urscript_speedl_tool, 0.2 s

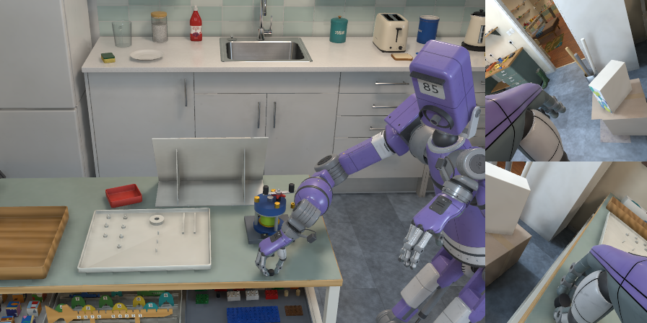R 109 1154 1451, 0 100 -1, -99 0 -17, 15, tips 15 31 124, 24 61 125, 5 60 125, -10 43 56. L 414 772 1051, 0 100 0, 83 0 56, 96, tips 15 12 123, 21 -106 124, 4 -106 125, -13 -107 122. Base. Camera 1169, 1 47 88, 100 -2 0

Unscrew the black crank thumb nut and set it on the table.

speedl(in_tool([0.000, 0.000, -0.024, -0.01, -0.01, -0.04]), a=5) # right
rq_move(197) # right
set_thumb([0.000, -0.019, -0.001]) # right
set_index([0.000, 0.022, -0.001]) # right
set_middle([0.000, 0.019, 0.000]) # right
set_ring([0.000, -0.005, 0.010]) # right
speedl(in_tool([0.000, 0.000, 0.000, 0.00, 0.00, 0.00]), a=5) # left
rq_move(0) # left
set_thumb([0.000, 0.000, 0.000]) # left
set_index([0.000, 0.000, 0.000]) # left
set_middle([0.000, 0.000, 0.000]) # left
set_ring([0.000, 0.000, 0.000]) # left
set_base([0.000, 0.000, 0.00])
